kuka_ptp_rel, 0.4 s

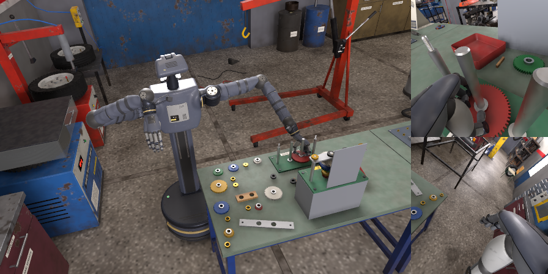R joints 116 39 -76 108 -96 99 -112, 493 -127 411, 0 0 -100, 100 0 0, 96, tips 15 -12 123, 21 106 124, 4 106 125, -13 107 122, -28 104 102. L joints 63 100 -101 85 69 -9 74, 406 684 28, 37 -24 -90, -57 -82 -2, 12, tips 16 -28 107, 17 -65 109, 6 -45 63, -10 -43 56, -22 -42 51. Torso joints 716. Base. Camera 1619 -62 1230, -79 11 -60, 21 97 -9

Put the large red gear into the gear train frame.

R: PTP_REL {A1 0.01, A2 -0.14, A3 -0.03, A4 -0.09, A5 -0.02, A6 0.03, A7 0.03}
L: PTP_REL {A1 -0.36, A2 -0.11, A3 0.32, A4 -0.26, A5 1.01, A6 0.08, A7 -0.92}
L: GRIP(15.1)
L: SET_thumb({thumb_x -2.7, thumb_y 24.0, thumb_z 12.2})
L: SET_index({index_x -5.0, index_y -24.7, index_z 14.6})
